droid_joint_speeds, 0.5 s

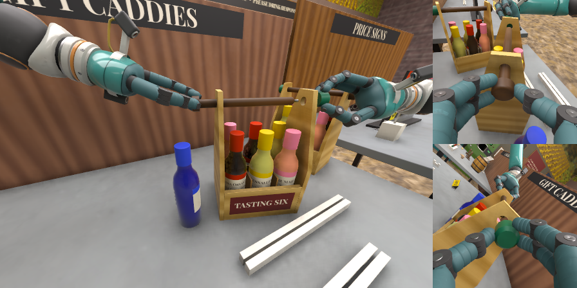R joints 28 62 -15 75 154 -83 -51, 452 -298 247, 10 99 0, 64 -6 77, 20, tips 0 -19 145, 12 16 146, -12 20 146. L joints 110 51 -121 94 -146 -38 -34, 471 -27 249, -4 -93 -37, -100 4 1, 18, tips 0 18 145, 12 -16 146, -12 -18 146. Torso joints 485. Base. Head -11 26. Camera 198 -18 293, 88 -18 -43, -20 -98 0

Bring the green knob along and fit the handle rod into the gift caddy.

[0.00, 0.00, 0.00, 0.00, 0.00, 0.00, 0.00, 0.96, 0.000, 0.000, 0.000, 0.000, 0.000, 0.000, 0.000, 0.000, 0.000, 0.02, -0.05, 0.01, -0.02, 0.00, 0.02, 0.02, 0.97, 0.000, 0.000, 0.000, 0.000, 0.000, 0.000, 0.000, 0.000, 0.000, 0.000, 0.000, 0.000, 0.000, 0.00, 0.00]
